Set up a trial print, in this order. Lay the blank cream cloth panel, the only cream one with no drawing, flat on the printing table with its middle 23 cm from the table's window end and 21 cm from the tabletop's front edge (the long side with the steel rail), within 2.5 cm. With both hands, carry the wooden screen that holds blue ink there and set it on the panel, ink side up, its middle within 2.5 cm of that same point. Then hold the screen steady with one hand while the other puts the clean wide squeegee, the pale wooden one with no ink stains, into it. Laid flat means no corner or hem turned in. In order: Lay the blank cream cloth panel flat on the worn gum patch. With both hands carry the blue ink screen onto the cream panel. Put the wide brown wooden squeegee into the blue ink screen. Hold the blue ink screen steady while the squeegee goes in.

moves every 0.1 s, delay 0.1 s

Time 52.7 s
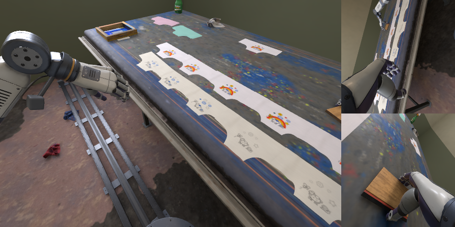C548 R688613349514599507470497595096t515488622i521600625m504599625r488598621l472599605e633574269 L453583339499592539400500498050t515486624i521421625m504421626r487420622l473418610e377581279 E500549

Rt500501500i500495501m500499500r500494500l500494503
Rt500506502i500492502m500497501r500499500
Rt500511503i500490502m500495501r500498501
Ri500493501r500498501
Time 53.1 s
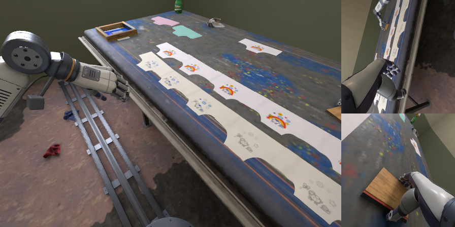C549 R688613349514599508470497595094t515488623i521597626m504597626r488596622l472593608e633574269 L453583339499592539400500498050t515486624i521421625m504421626r487420622l473418610e377581279 E500549

Rt500517504i500489500m500493499r500499500l500496501
hold
Rt501516504m500494500l500497501
Ri500491501r500499500
hold
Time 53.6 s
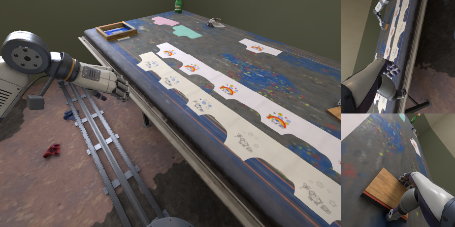C549 R688613349514599508470497595094t515488623i521596625m504597625r488596621l472589609e633574269 L453583339499592539400500498050t515486624i521421625m504421626r487420622l473418610e377581279 E500549

hold
R500500500
R500497500
R501491500
R500484500
R499477500
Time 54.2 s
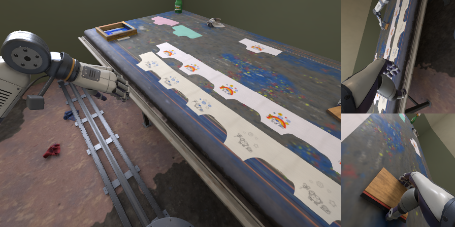C549 R688611349514599507470497595093t515488623i521596625m504597625r488596621l472589609e633573269 L453583339499592539400500498050t515486624i521421625m504421626r487420622l473418610e377581279 E500549

R496473500500499500500t499515504i500490501r500498500
R487474501501497500500
R476476502501494500500
R463484503501490500500
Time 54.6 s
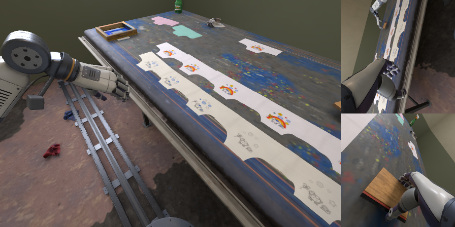C549 R683600349514599509466496594093t515488623i521596625m504596625r488595621l472589609e634573267 L453583339499592539400500498050t515486624i521421625m504421626r487420622l473418610e377581279 E500549

R453489504501488500500
R447494504501487500500e502514480
R445495504502486500500
R445496504502486500500
